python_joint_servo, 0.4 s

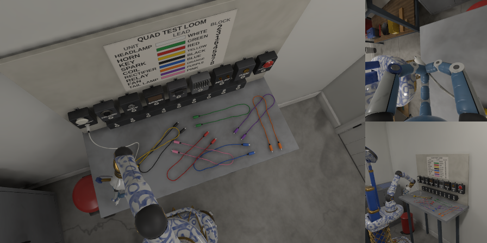R joints -9 29 4 102 28 78 38, 390 190 57, -50 38 -78, 62 -48 -63, 0, tips 0 -6 132, 8 1 133, -8 2 133. Torso joints 478. Base. Camera 265 -72 1225, 30 -10 -95, -32 -95 0
arm.servo_j([-0.156, 0.502, 0.063, 1.776, 0.481, 1.361, 0.655])
arm.gripper.move(0.000)
arm.move_thumb(0.000, -0.006, 0.132)
arm.move_index(0.008, 0.001, 0.133)
arm.move_middle(-0.008, 0.002, 0.133)
torso.move(0.478)
base.move(0.000, 0.000, 0.000)

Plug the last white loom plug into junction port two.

arm.servo_j([-0.244, 0.444, 0.098, 1.666, 0.318, 1.464, 0.629])
arm.gripper.move(0.017)
arm.move_thumb(0.000, 0.009, 0.118)
arm.move_index(-0.018, -0.010, 0.108)
arm.move_middle(0.018, -0.010, 0.108)
